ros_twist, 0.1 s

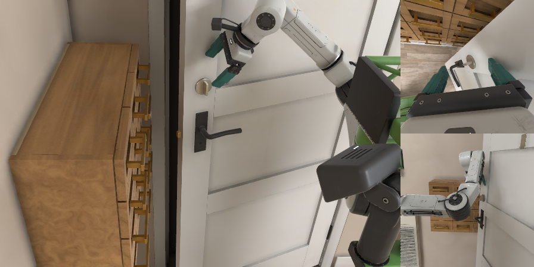R 609 -464 1253, 50 -35 -80, 12 -88 46, 94. Camera 747 588 1748, -8 -82 -56, -100 7 4

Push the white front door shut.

twist: {linear: {x: 0.075, y: -0.174, z: 0.002}, angular: {x: 0.07, y: -0.18, z: -0.26}}
gripper: {position: 0.094}
